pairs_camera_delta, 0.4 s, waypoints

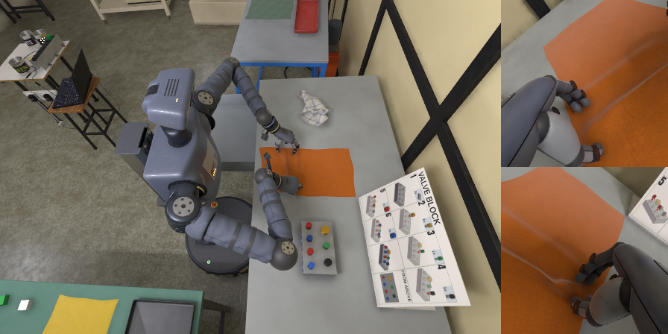R 177 92 1163, 12 39 91, 99 -8 -10, 24, tips 15 30 124, 23 66 126, 6 71 124, -10 41 64, -22 40 58. L 177 -80 1265, 9 63 77, -98 -10 20, 54, tips 15 -12 124, 24 -81 125, 6 -81 125, -10 -40 66, -21 -39 59. Base. Camera 1919, -10 -52 -85

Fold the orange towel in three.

R: position x=+0 y=+2 z=+4 rotation rx=+0.0 ry=-0.3 rz=+0.2 grip=-2 thumb thumb_x=+0 thumb_y=+4 thumb_z=+0 index index_x=+0 index_y=-3 index_z=-1 middle middle_x=+0 middle_y=-1 middle_z=+1 ring ring_x=+0 ring_y=+0 ring_z=+0 little little_x=+1 little_y=+0 little_z=+1 | L: position x=+1 y=+2 z=+4 grip=-8 thumb thumb_x=+0 thumb_y=-5 thumb_z=+0 index index_x=+0 index_y=+5 index_z=+0 middle middle_x=+0 middle_y=+4 middle_z=+0 ring ring_x=+0 ring_y=+0 ring_z=+0 little little_x=+0 little_y=+0 little_z=+0
